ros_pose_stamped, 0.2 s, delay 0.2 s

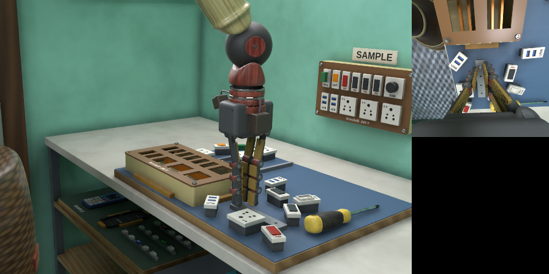R 579 -21 54, 0 0 -100, 92 38 0, 15. Camera 304 -818 380, 24 94 -25, 97 -24 2
pose: {position: {x: 0.5794, y: -0.0212, z: 0.0536}, orientation: {x: 0.556, y: 0.831, z: 0.000, w: 0.002}}
gripper: {position: 0.0147}

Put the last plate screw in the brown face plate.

pose: {position: {x: 0.5794, y: -0.0213, z: 0.0537}, orientation: {x: 0.556, y: 0.831, z: 0.001, w: 0.002}}
gripper: {position: 0.0000}
